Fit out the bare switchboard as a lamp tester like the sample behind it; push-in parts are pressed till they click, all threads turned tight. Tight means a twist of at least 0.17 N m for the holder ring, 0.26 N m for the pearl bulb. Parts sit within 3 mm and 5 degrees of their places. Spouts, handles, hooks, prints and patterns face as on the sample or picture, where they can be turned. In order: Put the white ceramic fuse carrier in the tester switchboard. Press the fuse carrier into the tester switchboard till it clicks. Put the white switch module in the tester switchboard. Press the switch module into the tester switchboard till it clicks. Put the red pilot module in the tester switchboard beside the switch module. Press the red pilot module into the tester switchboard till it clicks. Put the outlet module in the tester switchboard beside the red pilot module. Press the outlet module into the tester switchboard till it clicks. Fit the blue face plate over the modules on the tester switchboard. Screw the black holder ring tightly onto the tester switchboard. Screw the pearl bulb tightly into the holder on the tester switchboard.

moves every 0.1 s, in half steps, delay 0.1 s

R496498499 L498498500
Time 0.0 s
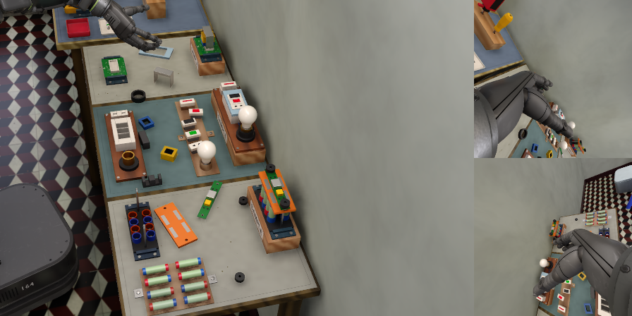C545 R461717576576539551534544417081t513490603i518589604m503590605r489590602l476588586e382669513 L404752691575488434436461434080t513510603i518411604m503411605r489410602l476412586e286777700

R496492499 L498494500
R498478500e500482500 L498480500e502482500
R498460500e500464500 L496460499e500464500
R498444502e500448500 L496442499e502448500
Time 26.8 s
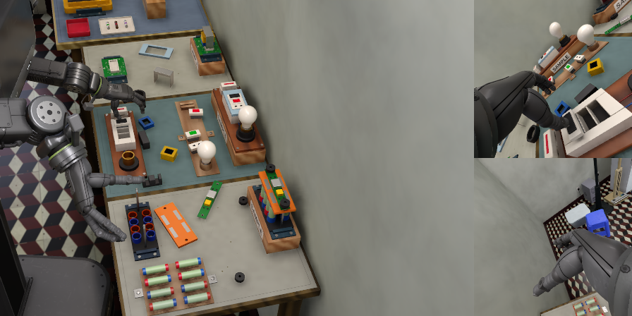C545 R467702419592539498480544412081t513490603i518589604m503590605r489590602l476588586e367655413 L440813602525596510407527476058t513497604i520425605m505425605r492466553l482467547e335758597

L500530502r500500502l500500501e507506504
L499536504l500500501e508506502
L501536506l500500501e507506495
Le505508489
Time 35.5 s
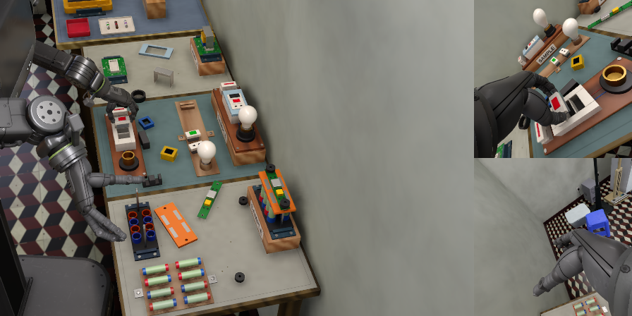C545 R467702419592539498480544412081t513490603i518589604m503590605r489590602l476588586e367655413 L434812595501600500403501474038t513487604i520436605m506436605r491464547l482465542e343754619

hold
L500514502
L500526502
L500532502
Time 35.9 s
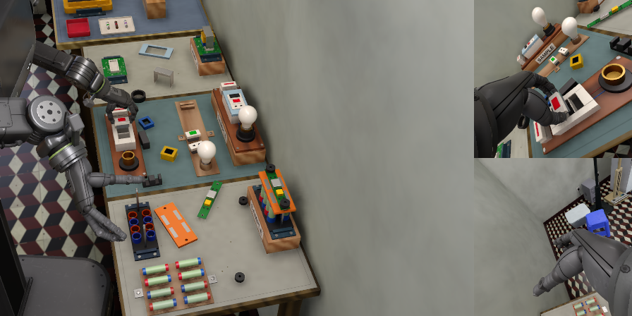C545 R467702419592539498480544412081t513490603i518589604m503590605r489590602l476588586e367655413 L434813595500600500403500474038t513487604i520436605m506436605r491464547l482465542e343754619

L500530502
L500526502e505504497
L500524500
L500522500
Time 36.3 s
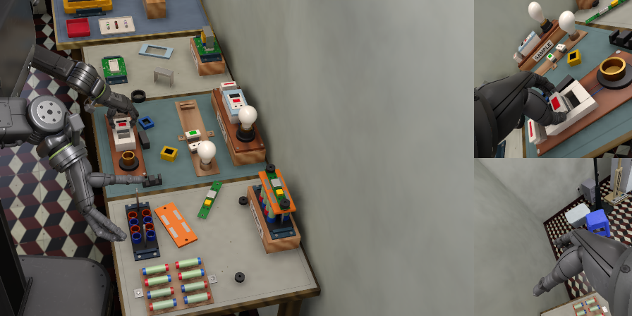C545 R467702419592539498480544412081t513490603i518589604m503590605r489590602l476588586e367655413 L434818595500600500403500474038t514487604i520436605m506436605r491464547l482465542e344755617

L498524502
L500520502
hold
hold
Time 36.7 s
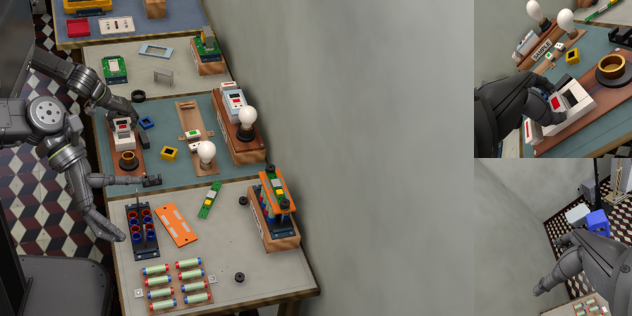C545 R466702418592539498480544412081t513490603i518589604m503590605r489590602l476588586e367655413 L434820594501600500403501475038t514487604i520436605m506436605r491464547l482465542e344756617

hold
L497506503t501479496i499511498m499510498
L497500503t500493499i500504499m500503499
Lt500501500i500499500m500499500
Lt500501500i500499500
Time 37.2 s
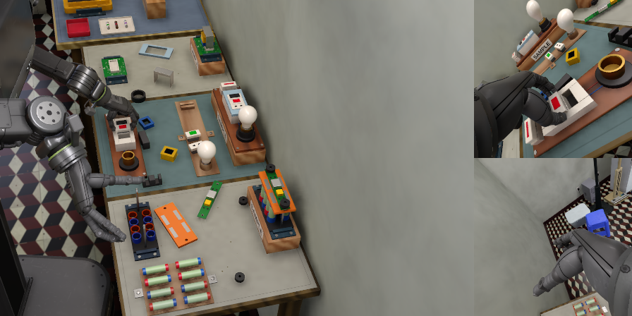C545 R467702419592539498480544412081t513490603i518589604m503590605r489590602l476588586e367655413 L434820594500600500403500475039t514488604i520436605m505436605r491464547l482465542e344756617

Lt500501500i500498500m500498500
L498498502t500502500i500498500m500498500
L498480502501500494500t500505500i500494500m500494500r500500501l500501501
L500464502505500487500t499508500i500491500m500491500r500502503
L512458503507500475500t499506500i500493500m500493500r500501505l500501503
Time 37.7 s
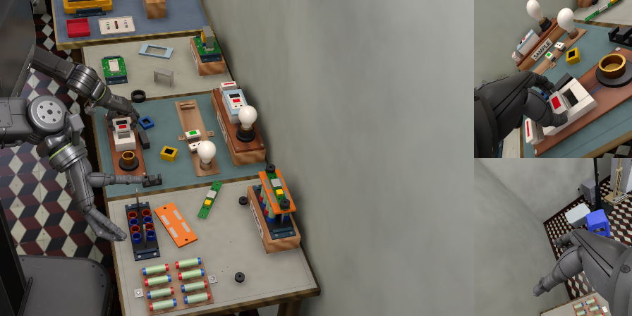C545 R467702419592539498480544412081t513490603i518589604m503590605r489590602l476588586e367655413 L434819595501600500403501474046t514491604i520432605m506432605r491464547l482465543e344755617

L523464505509500467500t499503500r500501503l501502504
L531474509510500465500r500500502l501501505
L533486509509500467500m500500501r500499503
L527498508506500475500l500500503
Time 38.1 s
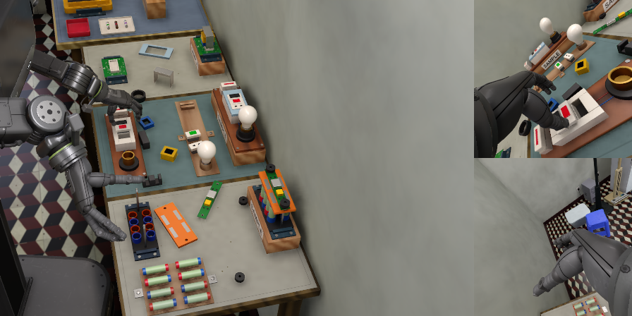C545 R467702419592539498480544412081t513490603i518589604m503590605r489590602l476588586e367655413 L437813596516599504405517475058t513497604i520425605m506426605r491466551l482467547e339755613

L518510504504500482500
L508520502r500500502
L502526500
L500528502e503508488
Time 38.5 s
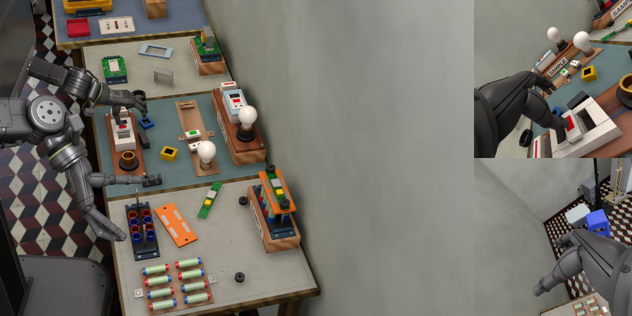C545 R467702419592539498480544412081t513490603i518589604m503590605r489590602l476588586e367655413 L441814596527596507407528475058t513497604i520425605m506426606r491465554l482467550e338757607

L498536502r500501501e505508487
L501536504t501501501e503510486
Le502510482
L506532510t503506502
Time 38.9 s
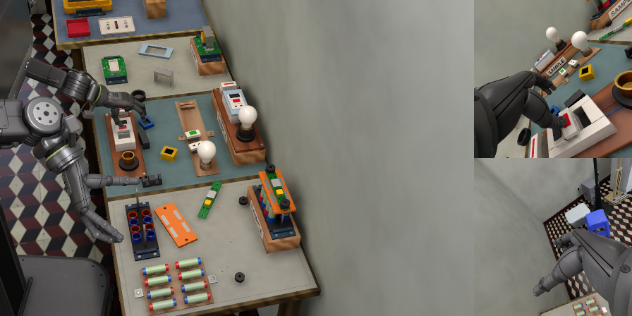C545 R465702418592539498480544412081t513490603i518589604m503590605r489590602l476588586e367654413 L440815595527596507407528476053t511491603i520425605m506426606r491466555l482467550e339757607

Lt503508501
Lt503509501
Lt504511501
L507532508t504512501
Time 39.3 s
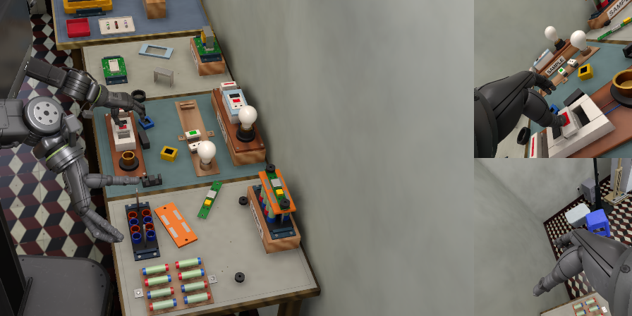C545 R466702418592539498480544412081t513490603i518589604m503590605r489590602l476588586e367655413 L440815595525597506407526476052t511490604i520425605m506426606r491466556l482467550e339757608

L502532502t505513501
L500532502t505514501
L500534502t506515500
L503536505t507518499
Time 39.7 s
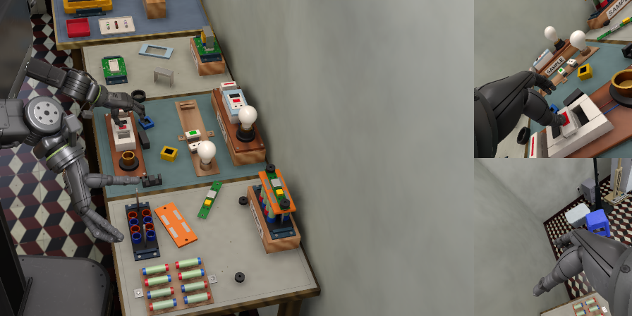C545 R466702418592539498480544412081t513490603i518589604m503590605r489590602l476588586e367655413 L440815595525597506406526476050t510488605i520425605m506426606r491466556l482467550e339757608

Lt508521498
Lt509523498
Lt510524498
Lt511526498
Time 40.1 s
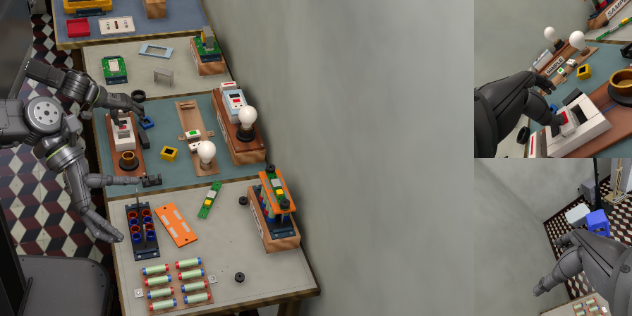C545 R466702418592539498480544412081t513490603i518589604m503590605r489590602l476588586e367655413 L439815595525596507407526476050t509488604i520425605m506426606r491466556l482467550e338757607

Lt512527498
Lt513527497
L504534509
L504536511t514528496
L503536513t515528495
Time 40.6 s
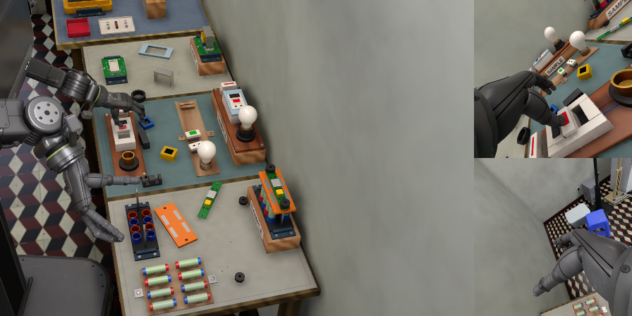C545 R466702418592539498480544412081t513490603i518589604m503590605r489590602l476588586e367655413 L440815595525596507406526476051t510489604i520425605m506426606r491466556l482467550e338757608

L501536513t515528495
hold
Lt511524494
L501530504t511521495
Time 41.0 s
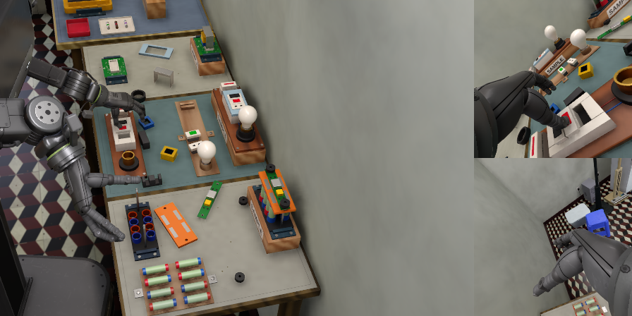C545 R466702419592539498480544412081t513490603i518589604m503590605r489590602l476588586e367655413 L440816596525597507406526476056t515495604i520425605m506426606r491466556l482467550e339756608

L501530504t512519495
Lt511517496
Lt511515497
L501518504t507513498
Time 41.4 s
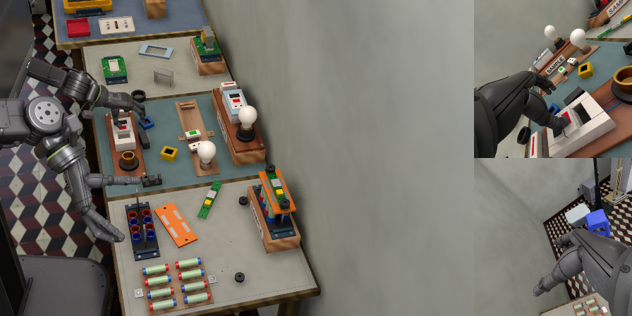C545 R466702418592539498480544412081t513490603i518589604m503590605r489590602l476588586e367655413 L440816596525596507406526477056t515494603i520425605m506426606r491466556l482467550e339757608

L501500504499496496500t505513498
L514476501499494496500t506514498
L534450495497492495500t501513498
L560442486495490495500t498502501e543526501
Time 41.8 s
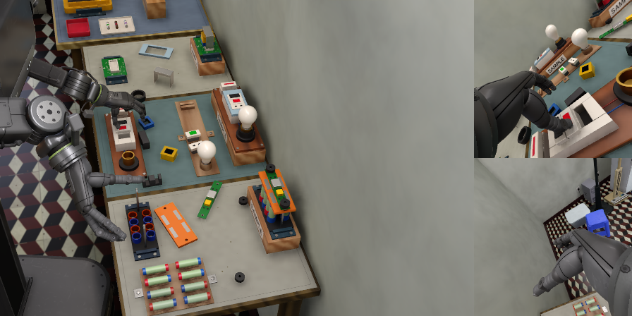C545 R467702419592539498480544412081t513490603i518589604m503590605r489590602l476588586e367655413 L441814596526596507407527475066t519504602i520425605m506426606r491466556l482467550e338757608

L589456478493488492500t495493503e572546489
L612478475492486490500t496491503e594562473
L624494474492486490500
L631498471492486492500t498496500
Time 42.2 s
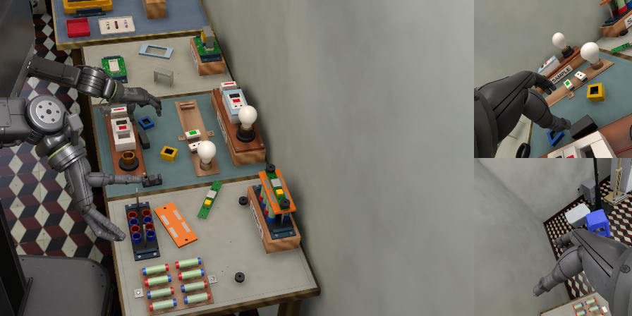C545 R466702419592539498480544412081t513490603i518589604m503590605r489590602l476588586e367655413 L455808593529596506410529467061t514499604i520425605m506426606r491466556l482467550e347763606

L631500471491488494500t499498500
L625508470491488496500
L614522474491488502500e622528459
L595536478492490508500e613514481
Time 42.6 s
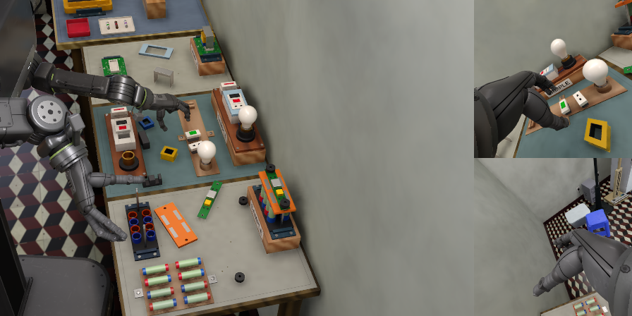C545 R467702419592539498480544412081t513490603i518589604m503590605r489590602l476588586e367655413 L476809588532595503414530459058t513496604i520425605m506426606r491466556l482467550e367772598

L569544484495492513500e593504498
L542540493497496512500
L519526498498498508500
hold
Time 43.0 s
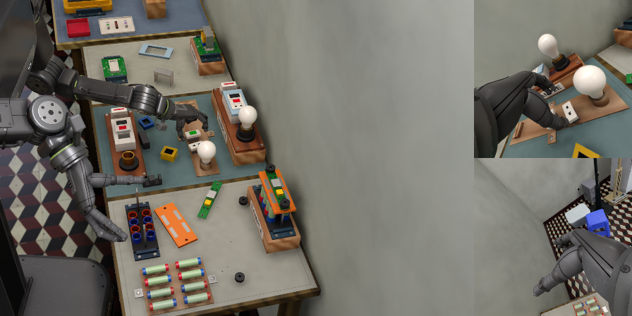C545 R467702419592539498480544412081t513490603i518589604m503590605r489590602l476588586e367655413 L488815586525597502414523455058t513496604i520425605m506426606r491466556l482467550e383774596

hold
hold
hold
L502506502499500506500
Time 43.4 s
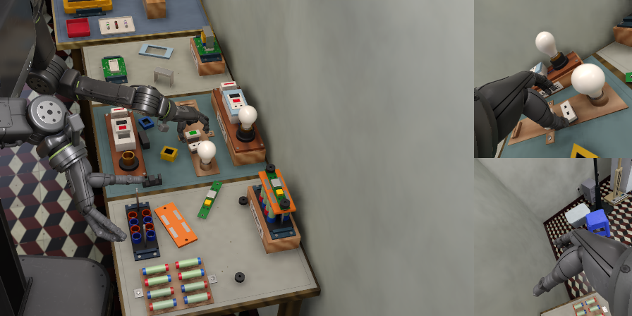C545 R467702419592539498480544412081t513490603i518589604m503590605r489590602l476588586e367655413 L488816585524597502414523455058t513496604i520425605m506426606r491466556l482467550e384774595

L505514503499500514500
L507524504499500522500
L509530504498500528500
L510532502498500528500
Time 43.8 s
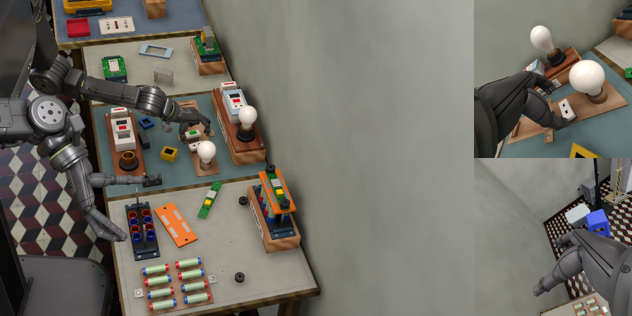C545 R467702419592539498480544412081t513490603i518589604m503590605r489590602l476588586e367655413 L489819586517599501412515455058t513496604i520425605m506426606r491466556l482467550e387774595

L508530502498500526500
L506530501498500520500
L504530501499502514500
L500524502
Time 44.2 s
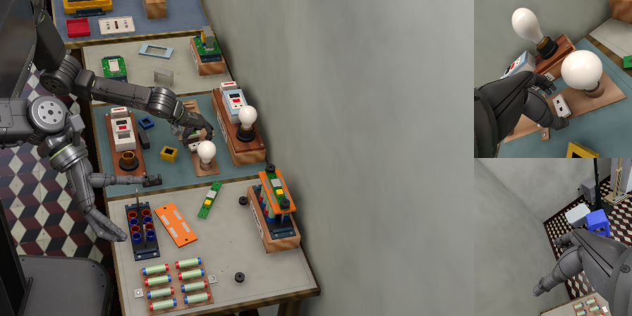C545 R467702419592539498480544412081t513490603i518589604m503590605r489590602l476588586e367655413 L490824586503600500411502454058t513496604i520425605m506426606r491466556l482467550e394773595

L500514502499500504500
hold
hold
L498498502500500500500
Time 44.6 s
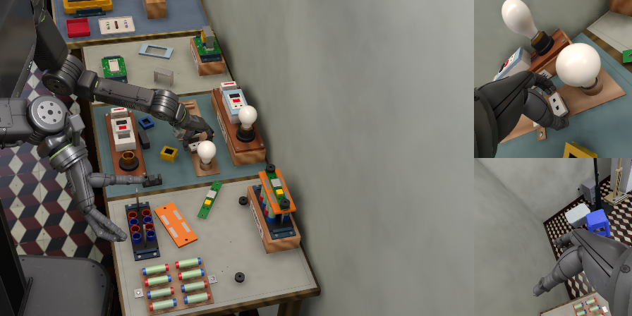C545 R467702419592539498480544412081t513490603i518589604m503590605r489590602l476588586e367655413 L490827586500600500411500455058t513496604i520425605m506426606r491466556l482467550e396773594

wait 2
Lt500495500i500505500m500505500
hold
Lt500495500i500505500m500505500
Lt500495500i500505500m500505500
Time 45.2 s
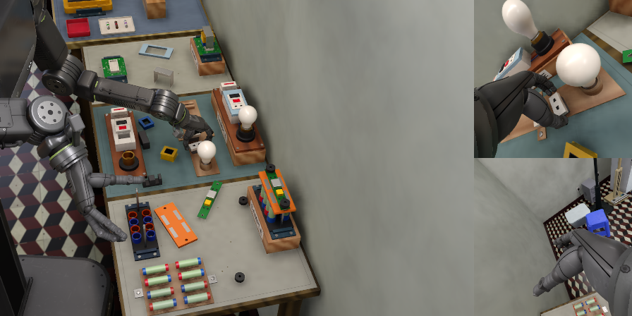C545 R467702419592539498480544412081t513490603i518589604m503590605r489590602l476588586e367655413 L490826586500600500411500455050t513492604i520430605m506430606r491466556l482467550e396773594

Lt500496500i500505500m500506500
Lt500496500i500505500m500506500
Lt499496500i500505500m500506500
Lt499501500i500505500m500501500
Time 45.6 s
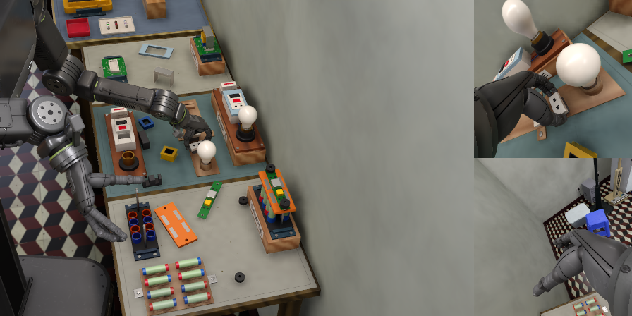C545 R467702419592539498480544412081t513490603i518589604m503590605r489590602l476588586e367655413 L490826586500600500411500455042t513489605i520435605m506435606r491466556l482467550e396773594

Lt500495500i499502500m500503499
Lt501483498i499506499m499507498r500500498l501500499
Lt503473494i499510498m499512496l501500498
Lt503471493i499512497m499513495r500500497
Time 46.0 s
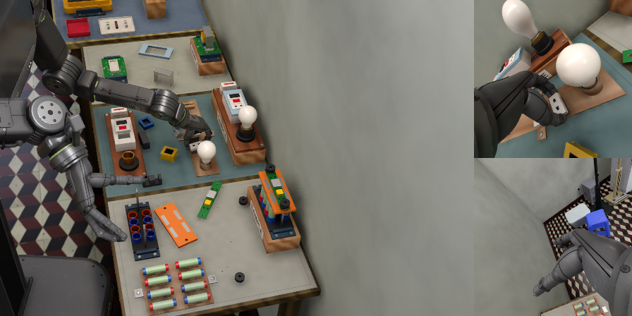C545 R467702419592539498480544412081t513490603i518589604m503590605r489590602l476588586e367655413 L490826586500600500411500455039t513488605i520436606m505436606r491466555l482467549e396773594

L498490502500500498500t502471493i499515497m500515495l501500498
L498474502501502496500m500516495r500500498l500500498
L496448501500502492500r500500498
L491420502501502488500t502471492i498514497m499515496r500500498l500500498
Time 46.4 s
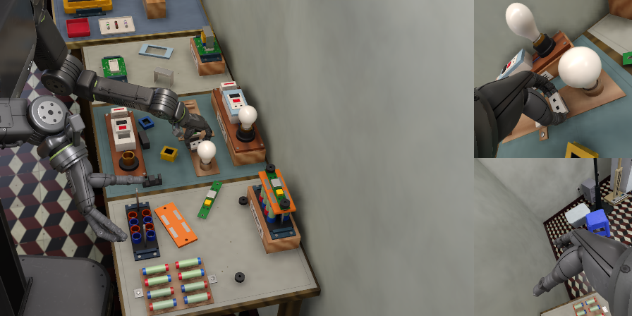C545 R467702419592539498480544412081t513490603i518589604m503590605r489590602l476588586e367655413 L490824586501600500411501455038t513488605i520437605m506437605r492466552l482467547e396773594

L471412502502504482500
L440422505504508474500r500500498l500499498
L405448506505510468500e374494542
L379472509506512464500
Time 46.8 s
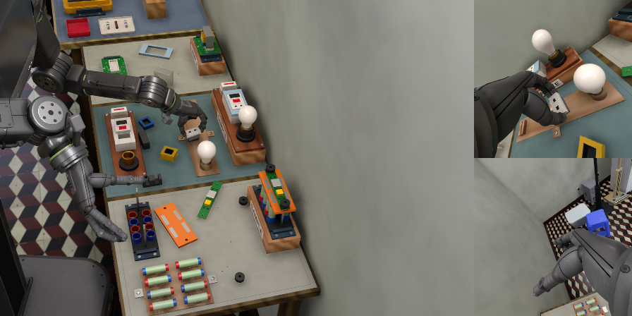C545 R467702419592539498480544412081t513490603i518589604m503590605r489590602l476588586e367655413 L485811586512599501410511458038t513488605i520437605m505437606r492466550l482467545e388773597

L367488508504514470500r500499498l500499499
L363496507503514484500
L365500508502514502500
L369500508500512518500e403448551
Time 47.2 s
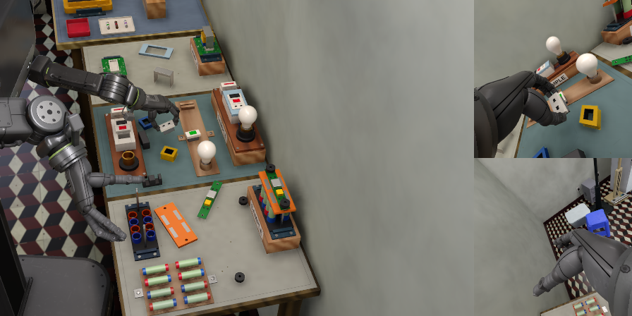C545 R467702419592539498480544412081t513490603i518589604m503590605r489590602l476588586e367655413 L465809587526596502410525465038t513488605i520437605m505437606r492466548l482465544e364770604

L375504510499512531500e426446558
L381508509501512535500e443448557
L398514507499510534500
L419522505498508530500
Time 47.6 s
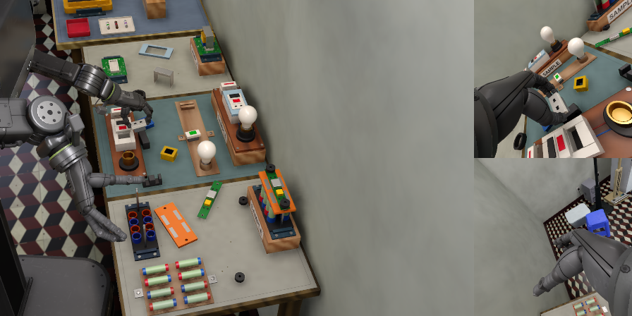C545 R467702419592539498480544412081t513490603i518589604m503590605r489590602l476588586e367655413 L445809588512599501405512471038t513488605i520437605m505437606r492465548l482465543e350761612

L446522505497506522500
hold
L487506501
hold
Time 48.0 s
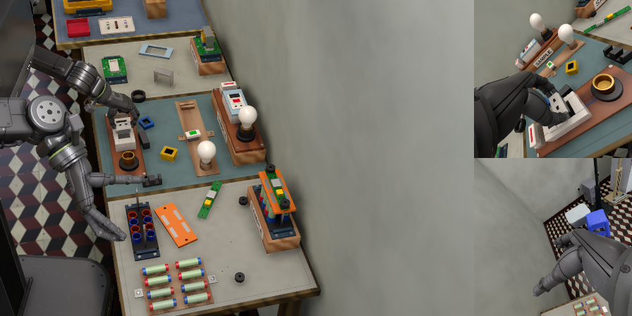C545 R467702419592539498480544412081t513490603i518589604m503590605r489590602l476588586e367655413 L436812589501600500403501474038t513488605i520437605m505437606r492465548l482465543e346757616

hold
L498500502
L498502502
L500514502500502500500
L502526502500504500500
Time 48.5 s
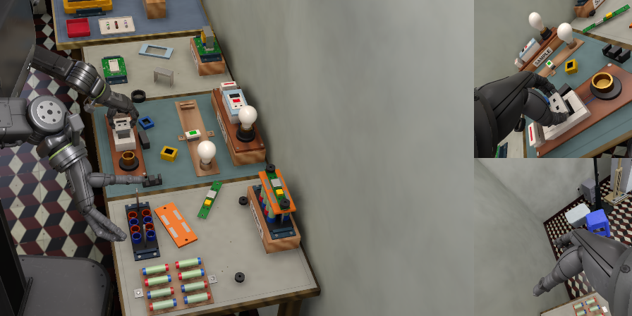C545 R467702419592539498480544412081t513490603i518589604m503590605r489590602l476588586e367655413 L435813589500600500403500474038t513488605i520437605m505437606r492465548l482465543e346757617

L502530500
L502528500
L500524500
L500524502t501472492r500499499l500499499
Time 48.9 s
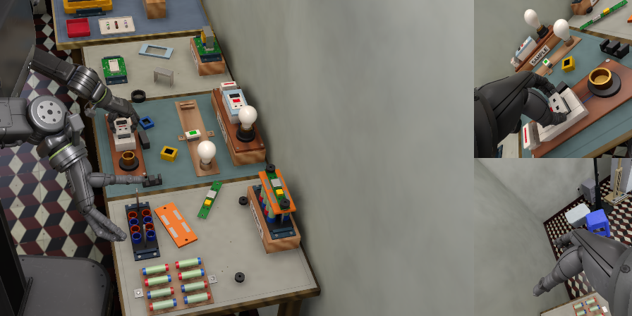C545 R467702419592539498480544412081t513490603i518589604m503590605r489590602l476588586e367655413 L436817589500600500403500476038t513488605i520437605m505437606r492465548l482465543e346757616

L500524502
L500524502
L500520502
hold
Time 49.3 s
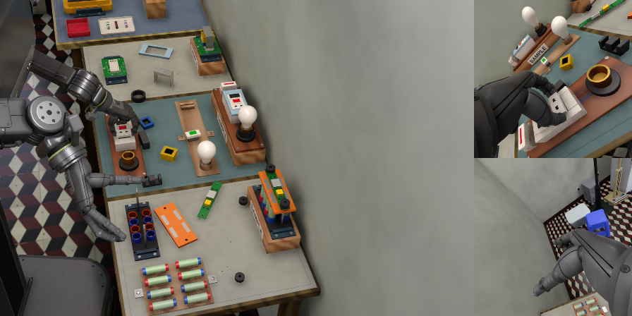C545 R467702419592539498480544412081t513490603i518589604m503590605r489590602l476588586e367655413 L436820589501600500403500476038t512488604i520437605m505437605r492465547l481464543e347758615

hold
hold
L497506503t500485498i500507499m500507498
L497502503t500499500i500500501m500500501
L497500503t500501500i500499500m500499500
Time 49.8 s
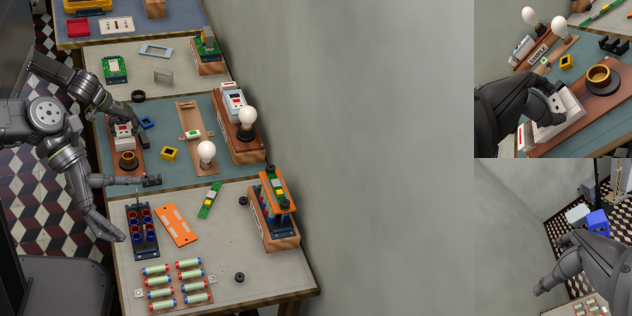C545 R467702419592539498480544412081t513490603i518589604m503590605r489590602l476588586e367655413 L436820588501600500403501476039t513488604i520437605m505437605r492465547l481464543e347758615

Lt500502500i500499500m500499500
Lt500502500i500498500m500498500
L497498503t500502500i500498500m500498500
L500482502501500494500t500506500i500492500m500491500r500500502l500501503
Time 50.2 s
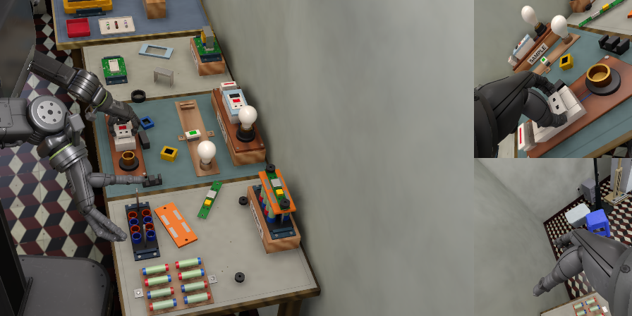C545 R467702419592539498480544412081t513490603i518589604m503590605r489590602l476588586e367655413 L436820589500600500403500476044t513491604i520434606m505434606r492465547l481464543e346758615

L502466502503500486500t500506500i500492500m500491500r500501503
L511462505504500474500r500502504l500501503
L523468507505500466500t500502500r500501505l501502504
L529478508506500464500e477500473
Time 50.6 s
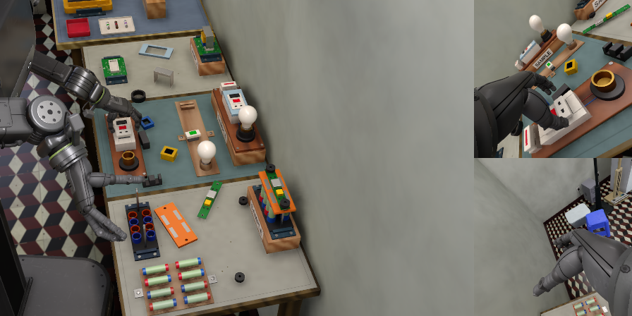C545 R467702419592539498480544412081t513490603i518589604m503590605r489590602l476588586e367655413 L437815589509600501403509476058t513496604i520426606m505426606r492466551l481466546e344757614

L531486509505500466500r500500503l500500502e484504470
L525498509504500474500t500499500l500500501
L517510508504500482500r500500502l500500502
L509520506l500500501
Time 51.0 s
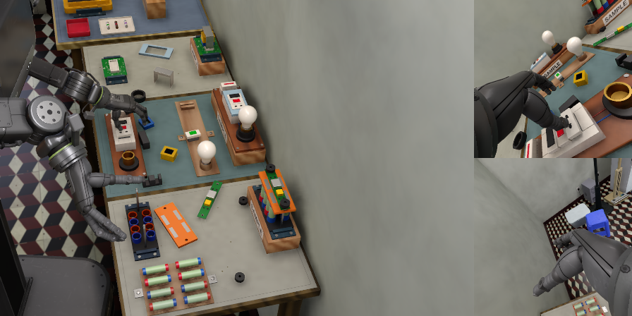C545 R467702419592539498480544412081t513490603i518589604m503590605r489590602l476588586e367655413 L442813591526597504406526476058t513496604i520426606m505425606r492466554l482467549e341757610

L503526505501500496500l500500501
L501530504
L499536506
L501536506t500502501
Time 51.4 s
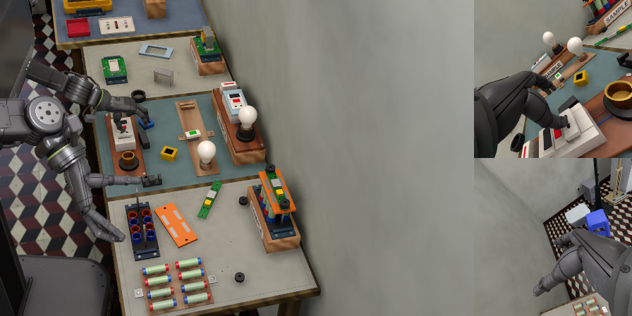C545 R466702418592539498480544412081t513490603i518589604m503590605r489590602l476588586e367655413 L443815591528596504407528477055t513494604i520426606m505425606r492466555l482467550e341758608

Lt500504501
hold
Lt500506501
Lt500508501
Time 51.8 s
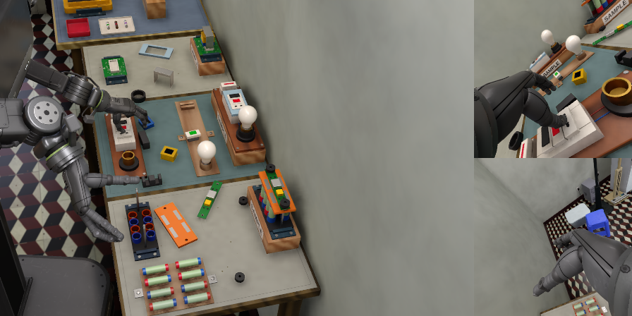C545 R466702418592539498480544412081t513490603i518589604m503590605r489590602l476588586e367655413 L442816591527596504407527477053t512491604i520426606m505425606r492466555l482467550e341758608

Lt501509501
L507514508501496496500t501514500i500495500m500496500
L507496508501492496500t501520498i500492499m500492499
L506474520498482498500t501522497
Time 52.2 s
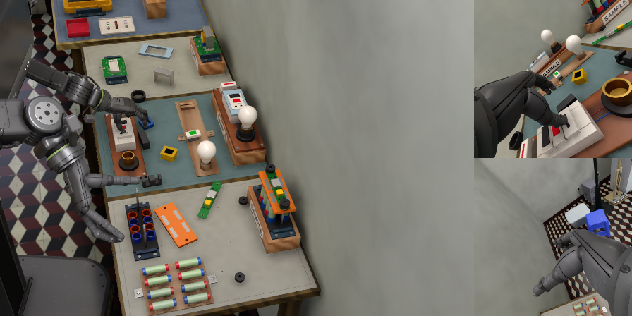C545 R466702418592539498480544412081t513490603i518589604m503590605r489590602l476588586e367655413 L442816591526596504407526476056t513492605i520423606m505423606r492466555l482467550e342758609

L504448538498472498500t501523496m500496500
L502440564498466498500t500510497i500498500e488492497
L502456595503464497500t499496501e494490509
L503478619505464497500t499490503e501492516
